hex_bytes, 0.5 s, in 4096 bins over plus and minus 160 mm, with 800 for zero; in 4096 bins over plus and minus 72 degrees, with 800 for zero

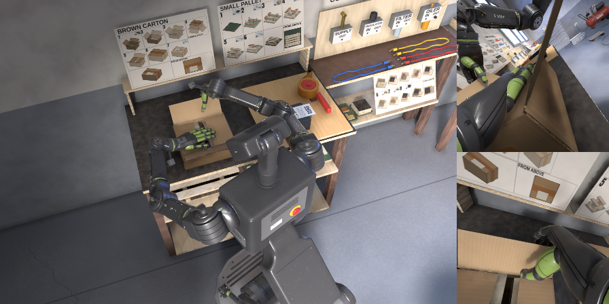R -195 1316 1384, -32 95 -1, -5 0 100, 70, tips 15 4 125, 21 89 126, 4 89 126, -13 90 121, -26 94 107. L -216 1436 1198, 42 88 23, -79 48 -39, 30, tips 56 -104 74, 27 -144 96, 4 -154 101, -18 -145 97, -40 -123 85. Base. Camera 1481, -4 77 63, 100 6 0

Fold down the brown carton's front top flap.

7484366DF8008008004658008008008008008008008008008008008007FF7EC80D800800800800800800B6C7D87F77FF80480180C7FF80E7F9800800800800800800800800800
